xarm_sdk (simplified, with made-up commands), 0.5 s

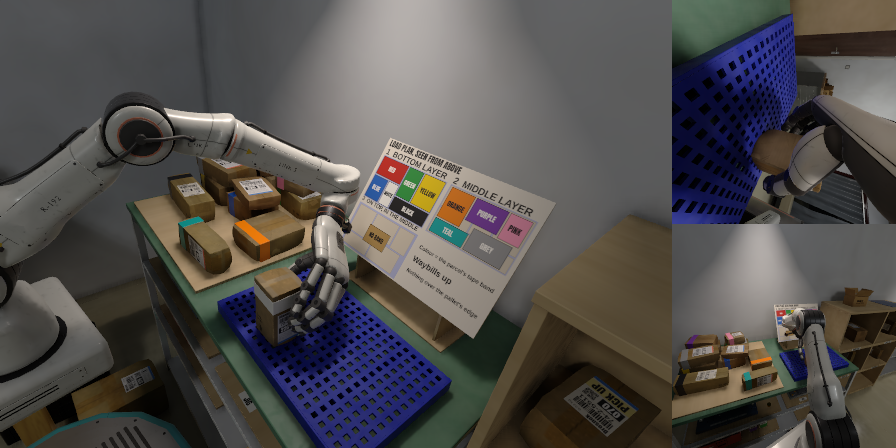R 463 -326 88, -73 26 -63, -27 -96 -8, 96, tips 21 8 177, 30 125 178, 5 125 178, -18 126 172, -39 128 155. Base. Camera 67 -735 625, 68 53 -51, 65 -76 8
arm.set_servo_cartesian([462.5, -326.5, 87.9, -172.5, 50.5, -10.2])
arm.set_gripper_position(600)
arm.move_thumb(21.3, 7.7, 176.8)
arm.move_index(29.8, 125.1, 178.3)
arm.move_middle(5.3, 125.2, 178.1)
arm.move_ring(-18.1, 125.8, 172.5)
arm.move_little(-39.0, 128.1, 154.6)
base.move(0.0, 0.0, 0.0)

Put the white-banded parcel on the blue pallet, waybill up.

arm.set_servo_cartesian([462.9, -326.7, 163.4, -172.5, 50.5, -10.2])
arm.set_gripper_position(599)
arm.move_thumb(21.2, 6.9, 176.8)
arm.move_index(29.8, 125.0, 178.4)
arm.move_middle(5.4, 126.1, 178.1)
arm.move_ring(-18.0, 125.3, 172.4)
arm.move_little(-38.9, 128.3, 154.9)
base.move(-0.2, -0.2, 0.0)
